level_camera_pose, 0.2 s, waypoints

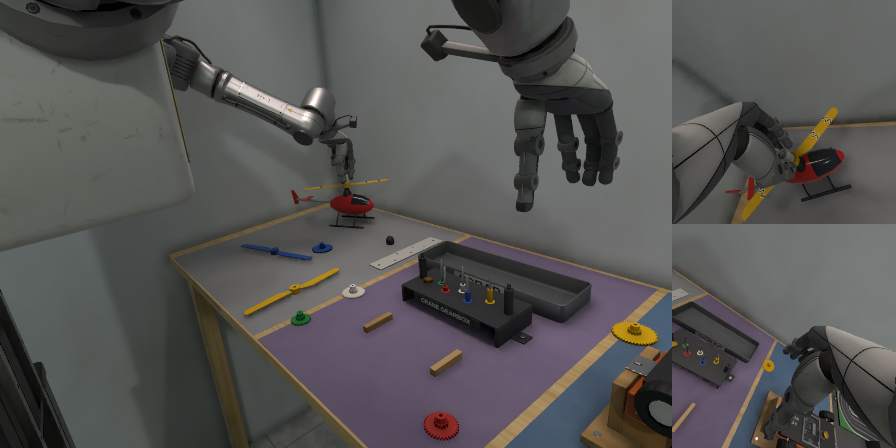R 227 151 464, 0 100 0, 83 0 56, 104, tips 9 -10 133, 25 112 135, 7 113 135, -11 113 131. L -7 285 1168, 0 100 0, -30 0 -95, 23, tips 15 -32 133, 25 -70 135, 7 -71 135, -11 -43 70. Base. Camera 424, -4 34 94, 99 12 0
R557538366500600500583500556104t500500500i500500500m500500500r500500500 L498571542500600500470500405023t500500500i500500500m500500500r500500500 B500500500

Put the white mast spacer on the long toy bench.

L499572542500600500470500405018t500498500i500501500m500502500
